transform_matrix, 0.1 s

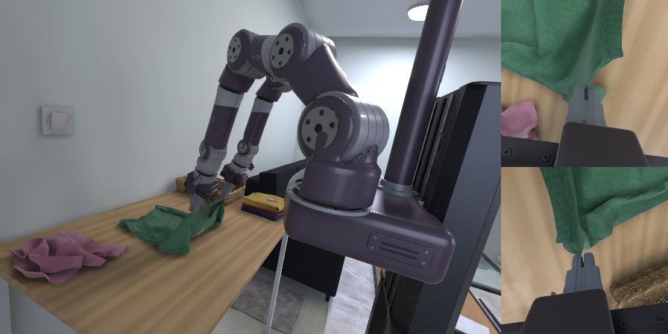R 476 -250 149, 35 -6 -93, 94 1 35, 1. L 473 -48 151, 31 -18 -93, -95 -3 -31, 2. Base. Camera 39 582 463, 37 -91 -19, -90 -40 14
right matrix: 0.007 0.935 0.354 0.476 0.998 0.014 -0.057 -0.250 -0.058 0.354 -0.934 0.149; gripper: 0.001
left matrix: -0.022 -0.951 0.309 0.473 -0.984 -0.034 -0.177 -0.048 0.179 -0.308 -0.934 0.151; gripper: 0.002
base: 0.000 0.000 0.000

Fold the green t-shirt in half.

right matrix: 0.003 0.949 0.314 0.443 0.999 0.013 -0.049 -0.250 -0.050 0.314 -0.948 0.122; gripper: 0.003
left matrix: -0.025 -0.963 0.268 0.440 -0.985 -0.022 -0.173 -0.049 0.172 -0.268 -0.948 0.125; gripper: 0.003
